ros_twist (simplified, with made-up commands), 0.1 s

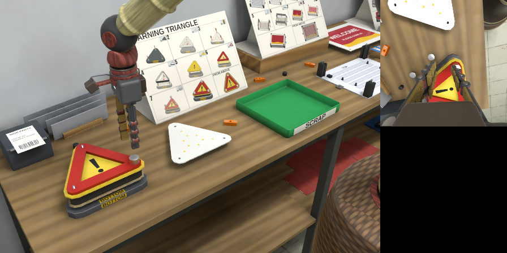R 618 315 129, 0 0 -100, -98 20 0, 38. Base. Camera -140 688 709, 67 -50 -55, -60 -80 -1

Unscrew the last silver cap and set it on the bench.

twist: {linear: {x: -0.080, y: 0.041, z: 0.003}, angular: {x: -0.01, y: 0.01, z: -1.35}}
gripper: {position: 0.038}
cmd_vel: {linear: {x: 0.000, y: 0.000}, angular: {z: 0.00}}
